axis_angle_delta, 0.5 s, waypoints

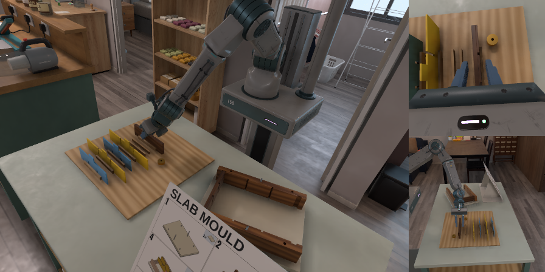R 520 -195 856, -1 -59 -81, -100 0 0, 34. Base. Camera 1005 471 1454, -63 -50 -59, -67 74 9

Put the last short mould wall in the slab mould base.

position: 0.0 0.0 -1.4; rotation: 0.48 -0.88 0.01 0.5; gripper: 0.0
base: 0.0 0.0 0.0
